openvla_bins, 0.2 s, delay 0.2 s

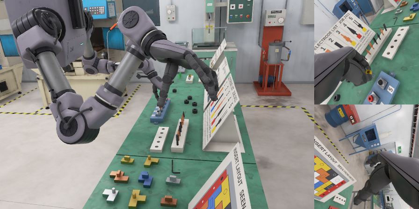R 64 -13 549, 6 97 -22, 94 -13 -33, 96, tips 15 -12 123, 26 105 124, 5 106 125, -16 106 122, -40 102 103. L 18 -27 1475, 6 92 38, -77 -20 61, 7, tips 15 -33 124, 21 -58 126, 5 -53 124, -12 -43 56, -28 -40 51. Base. Camera 666, -6 -92 -38

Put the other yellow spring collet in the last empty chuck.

128 128 128 128 128 128 255 128 128 128 128 128 128 128 128 128 128 128 128 128 128 128 127 133 131 127 126 127 0 128 128 128 128 128 128 128 128 128 128 128 128 128 128 128 128 128 128
